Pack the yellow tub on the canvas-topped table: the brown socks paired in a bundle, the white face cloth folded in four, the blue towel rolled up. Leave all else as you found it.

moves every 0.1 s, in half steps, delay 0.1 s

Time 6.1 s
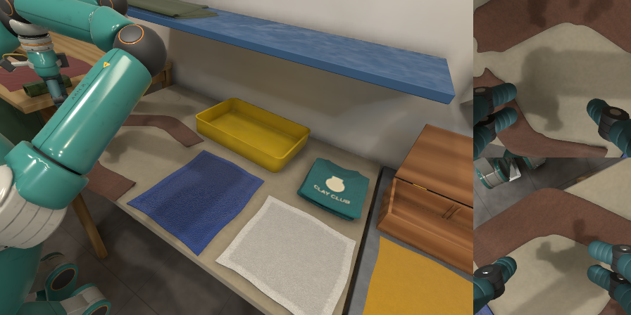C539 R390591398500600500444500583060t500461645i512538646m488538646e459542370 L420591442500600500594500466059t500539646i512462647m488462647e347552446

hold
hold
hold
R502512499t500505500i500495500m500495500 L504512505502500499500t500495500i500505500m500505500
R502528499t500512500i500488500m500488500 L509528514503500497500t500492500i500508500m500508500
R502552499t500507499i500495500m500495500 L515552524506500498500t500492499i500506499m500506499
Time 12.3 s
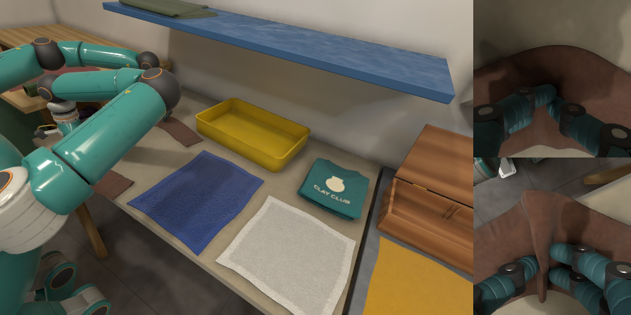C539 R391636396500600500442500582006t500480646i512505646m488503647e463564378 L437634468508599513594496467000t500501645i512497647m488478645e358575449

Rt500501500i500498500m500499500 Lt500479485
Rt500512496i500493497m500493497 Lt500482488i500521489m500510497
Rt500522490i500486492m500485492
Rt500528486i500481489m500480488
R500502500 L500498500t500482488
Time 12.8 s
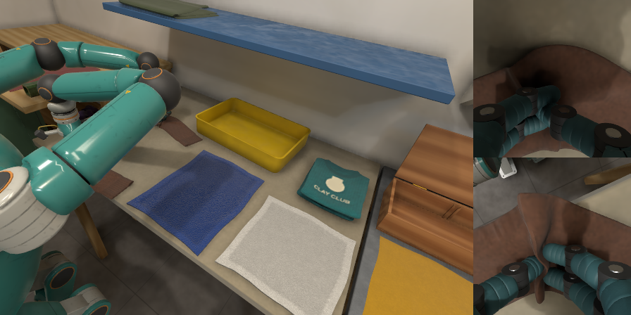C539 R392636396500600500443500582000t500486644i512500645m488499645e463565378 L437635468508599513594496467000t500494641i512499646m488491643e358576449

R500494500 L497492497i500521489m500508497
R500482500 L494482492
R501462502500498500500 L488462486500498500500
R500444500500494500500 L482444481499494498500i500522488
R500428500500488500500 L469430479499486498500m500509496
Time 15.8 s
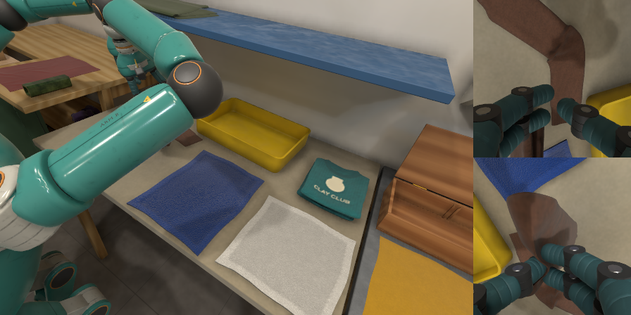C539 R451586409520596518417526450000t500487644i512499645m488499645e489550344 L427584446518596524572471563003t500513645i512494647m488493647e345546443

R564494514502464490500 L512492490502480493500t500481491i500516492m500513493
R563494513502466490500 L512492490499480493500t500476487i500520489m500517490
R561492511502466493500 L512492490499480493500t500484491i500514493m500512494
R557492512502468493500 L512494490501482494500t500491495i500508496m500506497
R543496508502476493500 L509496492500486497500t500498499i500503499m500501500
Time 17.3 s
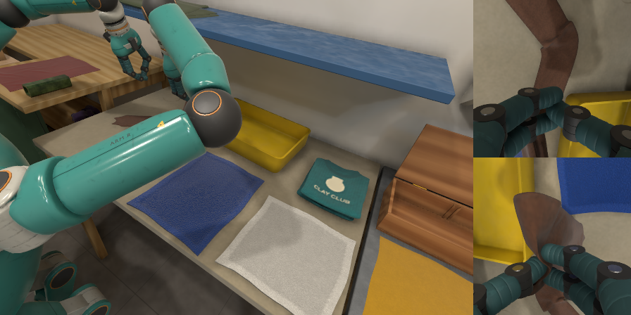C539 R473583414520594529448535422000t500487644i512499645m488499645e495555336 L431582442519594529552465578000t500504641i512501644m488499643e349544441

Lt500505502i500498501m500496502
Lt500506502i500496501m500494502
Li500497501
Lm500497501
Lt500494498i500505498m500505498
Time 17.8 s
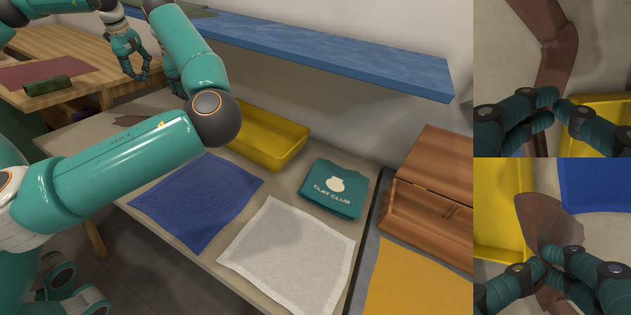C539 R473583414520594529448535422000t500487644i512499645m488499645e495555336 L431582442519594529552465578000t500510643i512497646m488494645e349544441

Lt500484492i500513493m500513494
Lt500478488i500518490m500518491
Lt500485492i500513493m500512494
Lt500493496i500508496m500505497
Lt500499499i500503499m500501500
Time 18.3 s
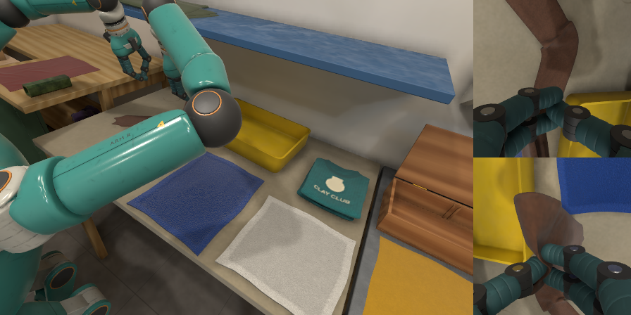C539 R473583414520594529448535422000t500487644i512499645m488499645e495555336 L431582442519594529552465578000t500504641i512501644m488499643e349544441

Lt500505502i500498501m500495502
Lt500506503i500496502m500494503
Lt500505502m500495502
L500502500t500505501i500496501m500496501
L498508501500506503500t500508501i500489501m500491501
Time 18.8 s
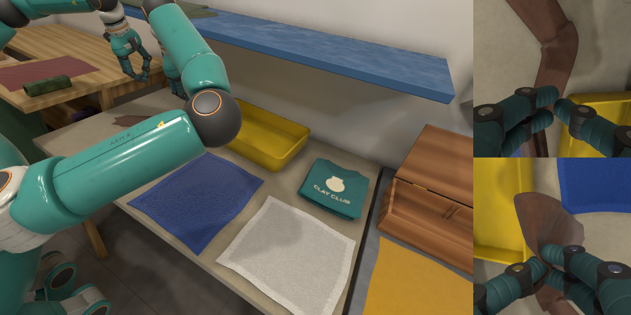C539 R473583414520594529448535422000t500487644i512499645m488499645e495555336 L431582442519594529552465578000t500511644i512496646m488493646e349544441

L497518503499514506500t500514501i500480501m500484501
L495528504499524508500t500515501i500479500m500482500
L494534505498530510500t500510501i500485500m500487500
L494538508498534510500i500493500
L494540508499536511500
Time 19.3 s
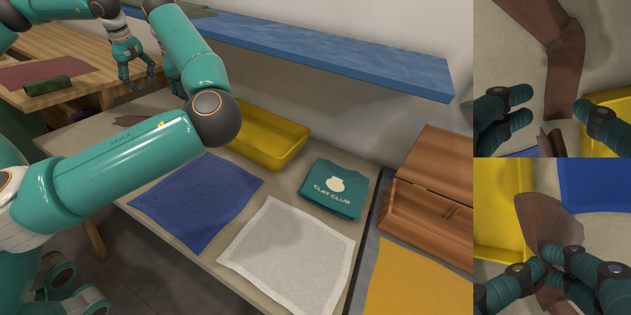C539 R473583414520594529448535422000t500487644i512499645m488499645e495555336 L430589443518595524571471564036t500527645i512474647m488474647e348548444

L492540506499536511500
L494538505499534511500
L495538507497534513500
L495540507497536513500
L494542505499536511500e498516507
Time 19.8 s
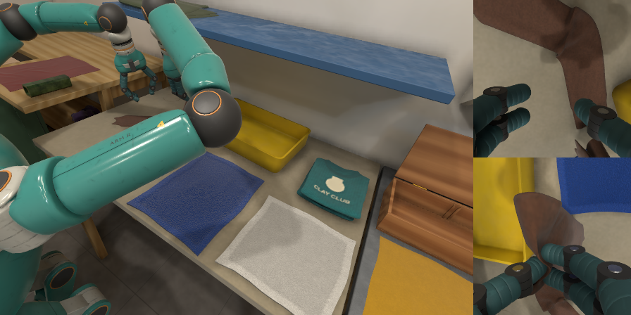C539 R473583414520594529448535422000t500487644i512499645m488499645e495555336 L428600445514598517591481538037t500528645i512474647m488474647e347555447

L492540506499534511500
L492538506499534511500
L496542511498534510500
L503544519498536510500
L509548529496536511500
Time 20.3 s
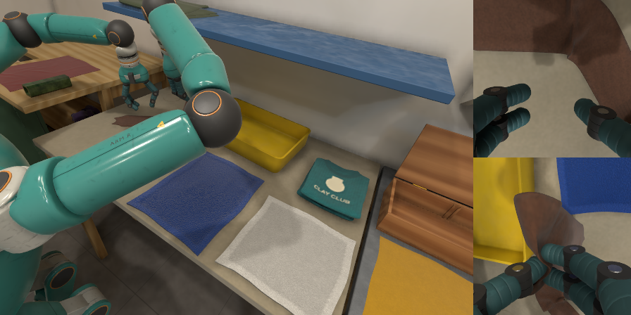C539 R473583414520594529448535422000t500487644i512499645m488499645e495555336 L427611448508599512599491506037t500528645i512474647m488474647e348560449

L516552538495536509500
L523556549494534508500
L526556556495534507500
L528554555495530507500
L529550554494524508500
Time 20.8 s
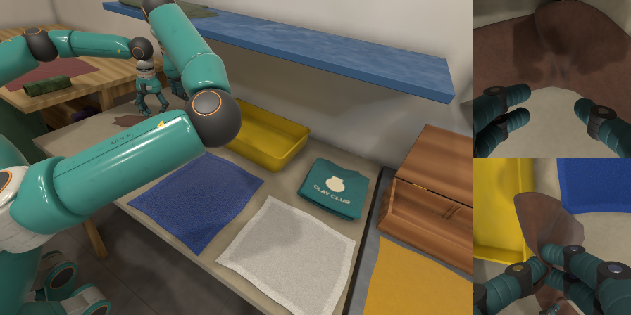C539 R473583414520594529448535422000t500487644i512499645m488499645e495555336 L433626460503600504597498476037t500528645i512474647m488474647e358571449

L527546545494516505500
L517540527497510503500
L506532513
L501520504
L501512502
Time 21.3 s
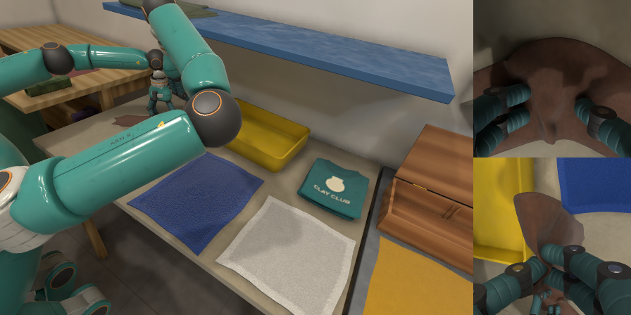C539 R473583414520594529448535422000t500487644i512499645m488499645e495555336 L438635467500600500595500467036t500528645i512474647m488474647e366577446

Lt500499500m500501500
hold
hold
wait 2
Li500501500
hold
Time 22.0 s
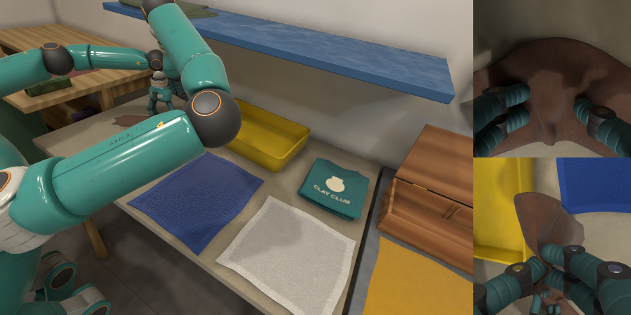C539 R473583414520594529448535422000t500487644i512499645m488499645e495555336 L438635467500600501595500467036t500527645i512474646m488473646e366577446

hold
Lt500498500i500502500m500502500
Lt500495500i500505500m500505500
hold
Lt500495500i500505500
Lt500495500i500505500m500505500
Lt500495500i500505500m500505500
Lt500495500i500505500m500505500
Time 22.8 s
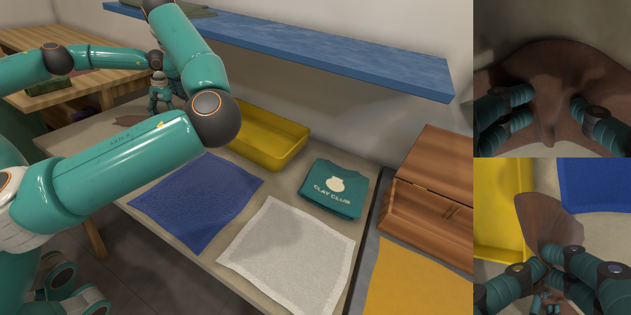C539 R473583414520594529448535422000t500487644i512499645m488499645e495555336 L438635467500600501595500467027t500522646i512478647m488477647e366577446

L498510501498500501500t500494500i500505500m500505500
Lt500494500i500505500m500505500
Lt500499500i500505500m500505500
Li500506500m500505500
Lt500500499i500506500m500505500
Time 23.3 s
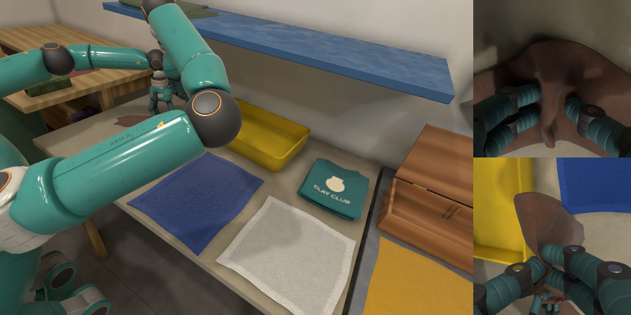C539 R473583414520594529448535422000t500487644i512499645m488499645e495555336 L438635467500600500594500467019t500520646i512484647m488483647e366577446

Li500506500m500506500
Li500506500m500506500
Li500506500m500506500
Li500501499m500506499
Lm500506499
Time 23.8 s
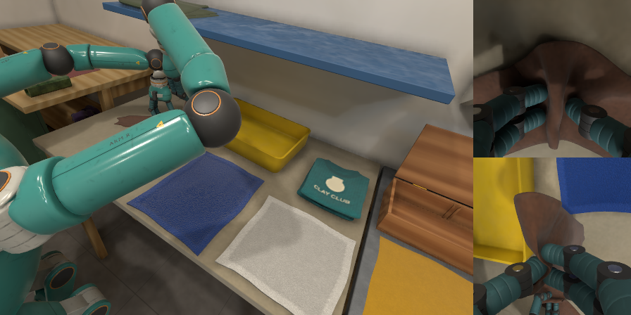C539 R473583414520594529448535422000t500487644i512499645m488499645e495555336 L437635467500600501595501467014t500520645i512489647m488488647e366577446

Lm500506499
Lm500503500
Lt500493498i500506498m500505498
Lt500483493i500513495m500512494
Lt500475488i500520491m500519490
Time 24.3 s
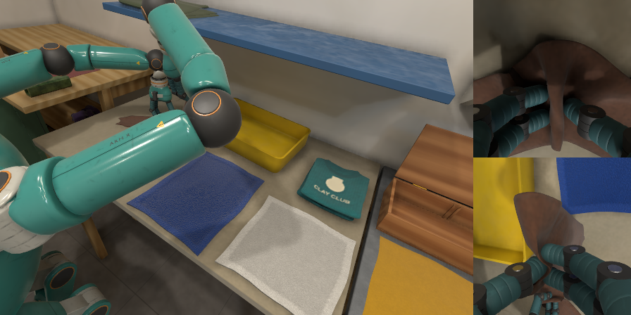C539 R473583414520594529448535422000t500487644i512499645m488499645e495555336 L438635467500600500594500467002t500513643i512493644m488495645e366578446

Lt500479489i500517492m500517491
Lm500516492
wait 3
L498500494502500499500
L494490490
L486472483505498496500
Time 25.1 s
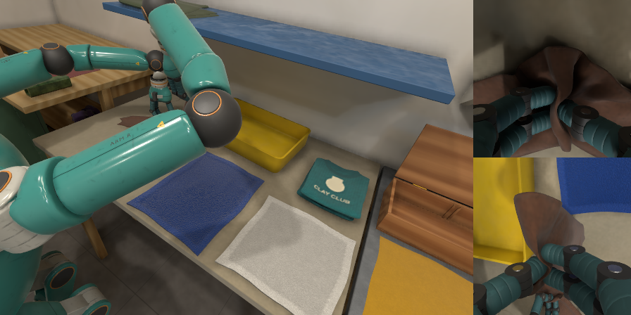C539 R473583414520594529448535422000t500487644i512499645m488499645e495555336 L437635466500600501594500467000t500512643i512495644m488496644e365577447

L481452477508496494500
L473432473509488492500m500516492
L466418471508480491500t500481490
L460408471506476492500e443440503
L456404472504474492500i500515493m500516492
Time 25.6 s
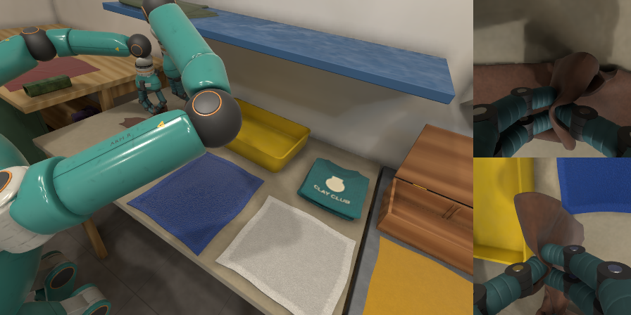C539 R473583414520594529448535422000t500487644i512499645m488499645e495555336 L429616460507599510598495480000t500511642i512496644m488497644e351565450

L456404472505472491500
L457406473505470491500
L465418474504470492500t500480490
L481436477502468493500m500516492
L497458481501466492500
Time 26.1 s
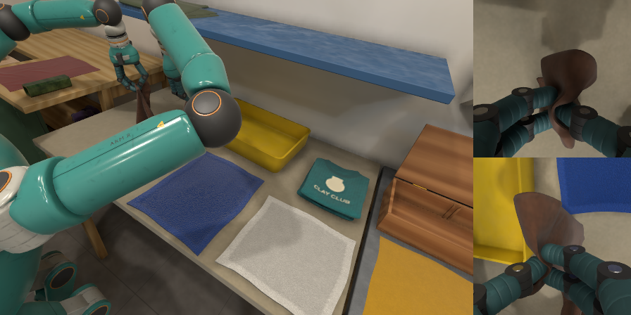C539 R473583414520594529448535422000t500487644i512499645m488499645e495555336 L419593453512598517599487507000t500510643i512496644m488497645e339553448

L510474484499466490500t500480489i500515492
L517484486498466488500i500516492m500517491
L518486485498466488500
L518488485498464488500
L520488486498464488500e515484490
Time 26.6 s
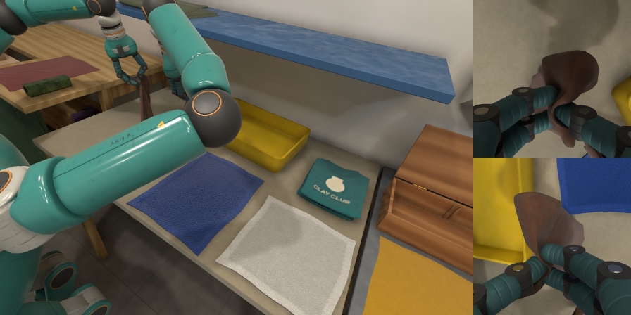C539 R473583414520594529448535422000t500487644i512499645m488499645e495555336 L423588449516597520589477538000t500510643i512497644m488497645e342550446

L520488486499466490500e514482488
L518486485499466490500
L518486485498464488500
L520486486498464488500
L520488486498466488500
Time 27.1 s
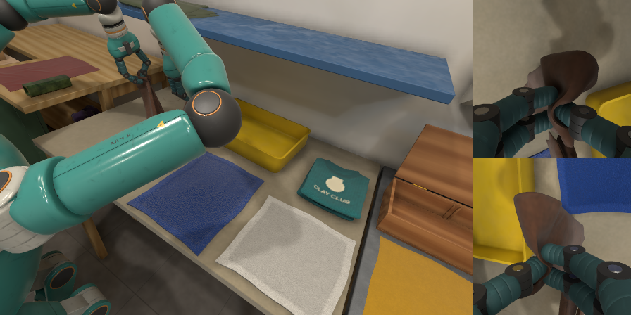C539 R473583414520594529448535422000t500487644i512499645m488499645e495555336 L428585445518595525569469565000t500510643i512497644m488497645e346546443

L517488486498468488500
L514490488498474491500
L509492492499482496500
L505496496500490497500
hold
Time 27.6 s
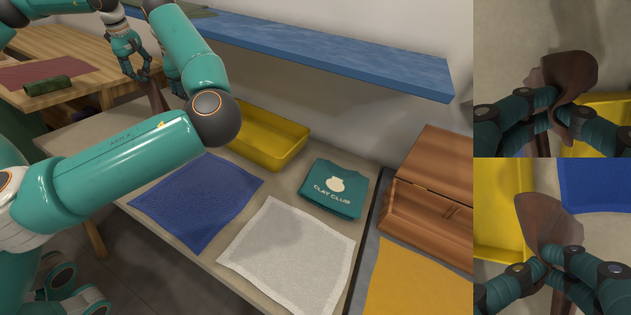C539 R473583414520594529448535422000t500487644i512499645m488499645e495555336 L431582442519594528552466578000t500510643i512497644m488497645e349544441

hold
hold
hold
hold
hold
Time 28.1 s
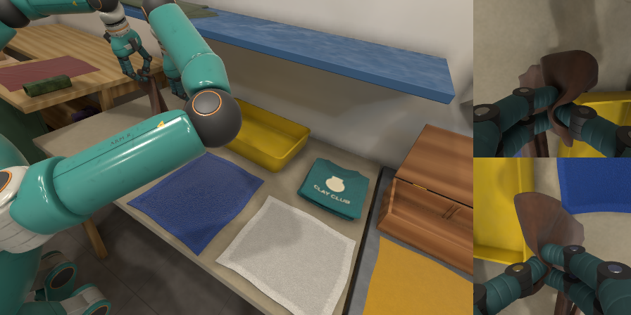C539 R473583414520594529448535422000t500487644i512499645m488499645e495555336 L431582442519594528552466578000t500510643i512497644m488497645e349544441

hold
hold
hold
hold
hold
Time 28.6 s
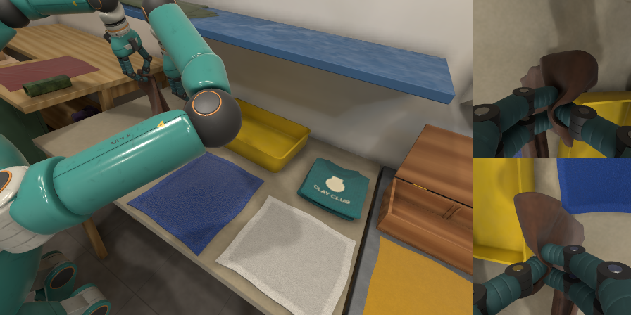C539 R473583414520594529448535422000t500487644i512499645m488499645e495555336 L431582442519594528552466578000t500510643i512497644m488497645e349544441

hold
hold
hold
hold
hold
hold
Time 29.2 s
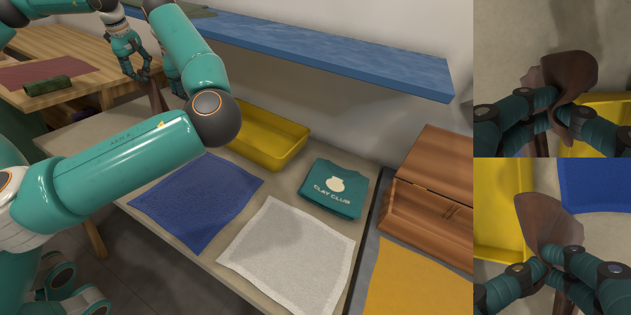C539 R473583414520594529448535422000t500487644i512499645m488499645e495555336 L431582442519594528552466578000t500510643i512497644m488497645e349544441

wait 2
L512506511
R500498500 L522516520503500500500
R500496500500498503500 L530532527504500499500
R498496501 L530548524
L515562503
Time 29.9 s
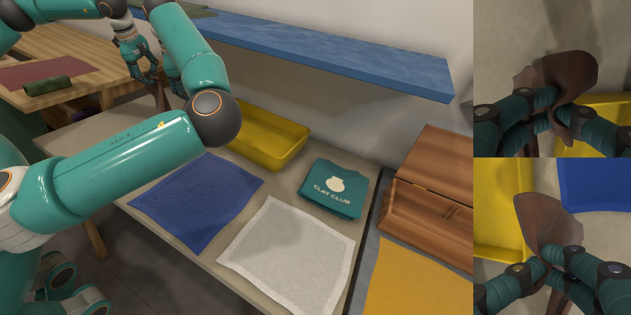C539 R473583414518594529448534422000t500487644i512499645m488499645e495555336 L437588447520593530552464578000t500510643i512497644m488497645e353548442

L494572477498500501500e496518511
L480570454495500504500
L474568441491500505500
L472568435491500505500
L469566435490500506500
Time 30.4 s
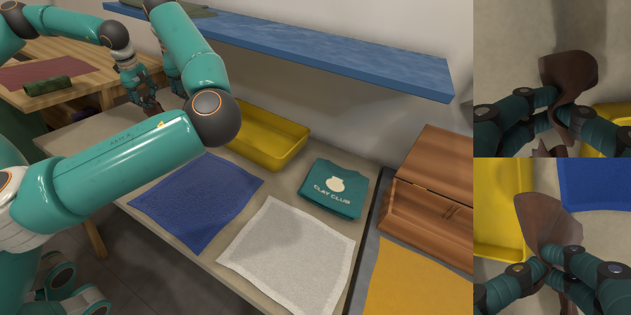C539 R473582414518594529448534422000t500487644i512499645m488499645e495555336 L433607435517595526553469579000t500510643i512497644m488497645e352553445

L469564435490500506500
L470562433490500506500
L470560433491502505500
L472558435491500505500e511512501
Re497492497 L473554439493500504500
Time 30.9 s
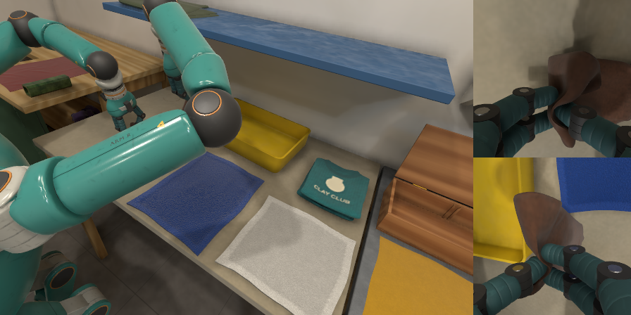C539 R473583414518594529448534422000t500487644i512499645m488499645e495555336 L424624418512598518554478581000t500510643i512497644m488497645e354558446

L475548442494500505500
L481538456495500504500
R500500500 L488526473495500504500
L493512488
hold
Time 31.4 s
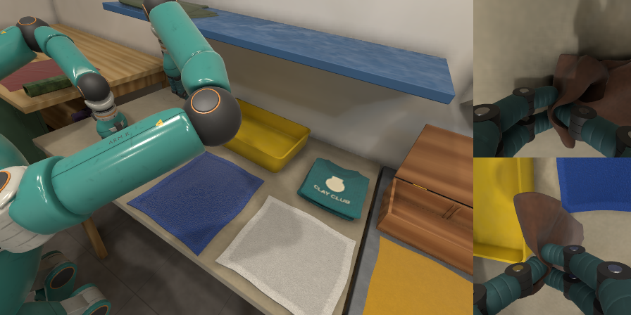C539 R473582414518594529448534422000t500487644i512499645m488499645e495554335 L420633408509599514555483582000t500510643i512497644m488497645e358561446

hold
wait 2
L500498497t500483491i500512494m500513493
L498494494t500498498i500496499m500497499
Lt500515502i500479502m500479502
Lt500521503i500477502m500474502
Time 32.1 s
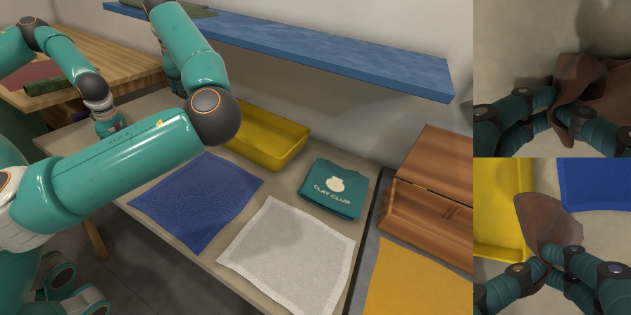C539 R473582414518594529448534422000t500487644i512499645m488499645e495554335 L419632407509599514555483582004t500512643i512491644m488492645e358560446

Lt500521503i500476502m500475502
Lt500511501i500487501m500487500
Lt500504500i500494500m500495500
hold
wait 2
R493500514 L496490498
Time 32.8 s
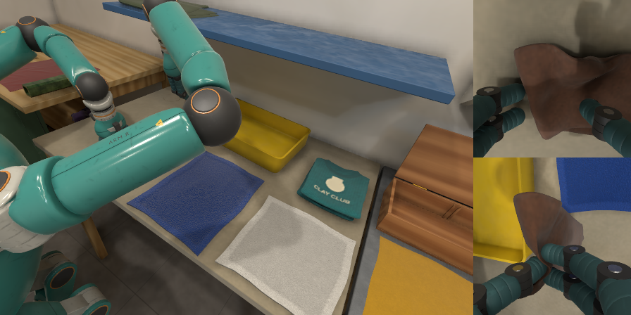C539 R473582414518594529448534422000t500487644i512499645m488499645e495554335 L419632407509599514555483582046t500532645i512469646m488469647e358560446

R483500527 L489478496
R469500547 L474462501
R459500560 L458448509
R455500561 L444440523
R455502556502500499500 L433438535496500501500
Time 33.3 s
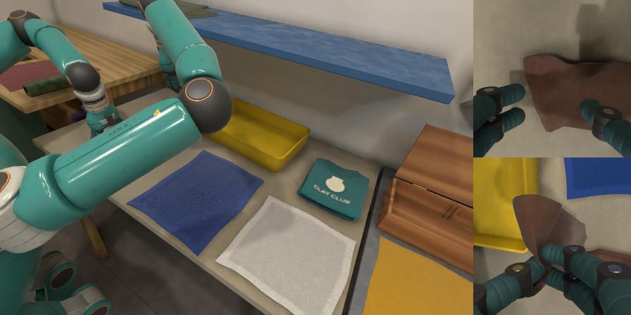C539 R466583425518594528448534421000t500487644i512499645m488499645e488553348 L413623408509599514555483582046t500532645i512469646m488469647e347555447

R462508548503500497500 L426444546491500505500
R468516540503500497500 L426450554489500509500e396492506
R473522533503502497500 L431456558488500510500e403496500
R476528525503500497500 L438462554485500510500
R479542512503500497500e496510511 L454474541488498507500
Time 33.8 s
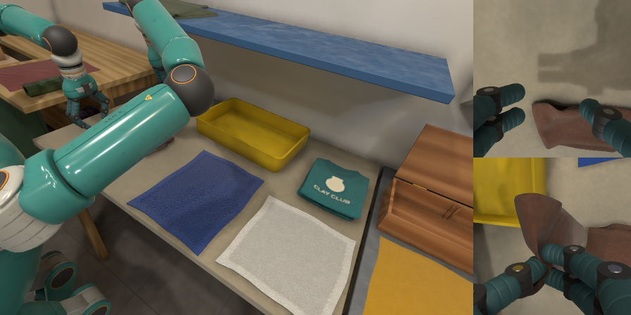C539 R456586436520593530448536422000t500487644i512499645m488499645e482554358 L393609421504600505556494583046t500532645i512469646m488469647e321554449

R477556498e507516502 L471482527494498505500
R471566480497500503500e510522502 L486492512498500504500
R463568468494500505500
R454566463494500505500
R447564458492500506500
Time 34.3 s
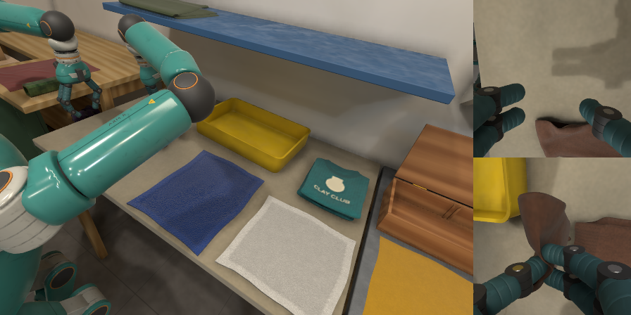C539 R448602433519594528448534422000t500487644i512499645m488499645e484560359 L388606426500600500556500583046t500532645i512469646m488469647e316554448

R446562457490500506500
R446560457490500506500
R444558455492500506500e496516511
R444552455492500506500
R444548455491500505500
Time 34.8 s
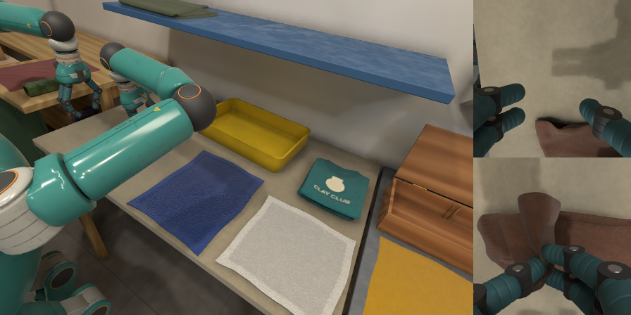C539 R433619421514597521446526420000t500487644i512499645m488499645e483565362 L388606426500600500555500583046t500532645i512469646m488469647e316554448

R444548455493500504500
R448546457494498505500
R451542460494498505500
R462530470495500504500
R476518481
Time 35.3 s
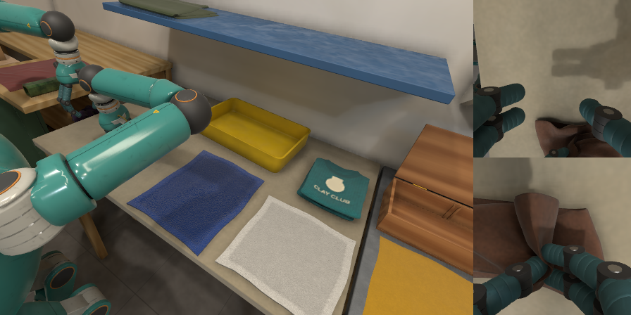C539 R419631409510598515446519418000t500487644i512499645m488499645e480571367 L388606426500600500555500583046t500532645i512469646m488469647e317554448

R489510491498500501500
hold
hold
hold
hold
R499496498t500518490i500489493m500487492
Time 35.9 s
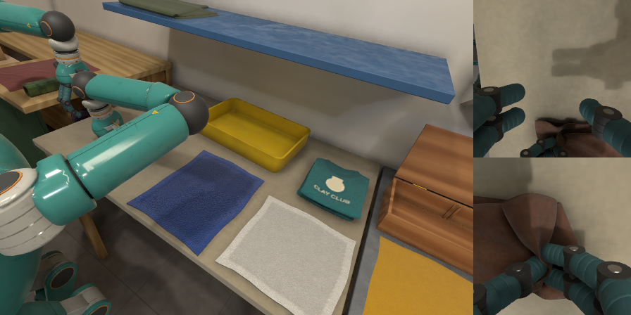C539 R417632407510598515445518418000t500487644i512499645m488499645e480572368 L388606426500600500555500583046t500532645i512469646m488469647e316554448

R496494495t500499498i500511500m500509500
Rt500477502i500533503m500532502
Rt500469502i500538503m500538502
Rt500472502i500530501m500531501
Rt500486500i500519499m500521499
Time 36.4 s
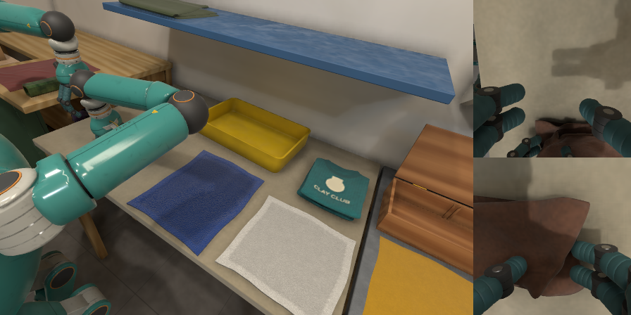C539 R417632407510598515445517418055t500461645i512533647m488532647e479571368 L388606426500600500555500583046t500532645i512469646m488469647e316554448

Rm500511499
hold
Rm500502500
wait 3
R503490497
R503478495
